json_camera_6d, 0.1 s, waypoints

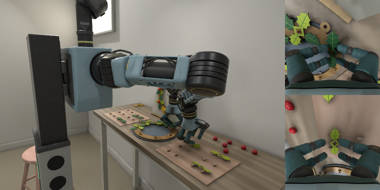R 232 211 805, 22 91 36, -79 38 -48, 26, tips 19 -21 109, 19 21 109, -19 21 109, -19 -21 109. L 167 176 966, -1 97 22, 92 10 -38, 17, tips 19 16 108, 19 -16 108, -19 -16 109, -19 16 108. Base. Camera 397, 1 -98 -22
{"right": {"position": [0.232, 0.211, 0.805], "rotation": [0.574, 0.185, -0.798, -0.790, 0.381, -0.480], "gripper": 0.026, "thumb": [0.019, -0.021, 0.109], "index": [0.019, 0.021, 0.109], "middle": [-0.019, 0.021, 0.109], "ring": [-0.019, -0.021, 0.109]}, "left": {"position": [0.167, 0.176, 0.966], "rotation": [0.396, -0.200, 0.896, 0.918, 0.101, -0.383], "gripper": 0.017, "thumb": [0.019, 0.016, 0.108], "index": [0.019, -0.016, 0.108], "middle": [-0.019, -0.016, 0.109], "ring": [-0.019, 0.016, 0.108]}, "base": [0.000, 0.000, 0.000]}

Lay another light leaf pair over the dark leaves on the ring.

{"right": {"position": [0.233, 0.216, 0.806], "rotation": [0.574, 0.190, -0.797, -0.773, 0.447, -0.450], "gripper": 0.025, "thumb": [0.019, -0.020, 0.109], "index": [0.019, 0.021, 0.109], "middle": [-0.019, 0.022, 0.108], "ring": [-0.019, -0.020, 0.109]}, "left": {"position": [0.167, 0.185, 0.970], "rotation": [0.393, -0.194, 0.899, 0.919, 0.097, -0.381], "gripper": 0.002, "thumb": [0.019, 0.015, 0.107], "index": [0.019, -0.014, 0.107], "middle": [-0.019, -0.014, 0.107], "ring": [-0.019, 0.013, 0.107]}, "base": [0.000, 0.000, 0.000]}
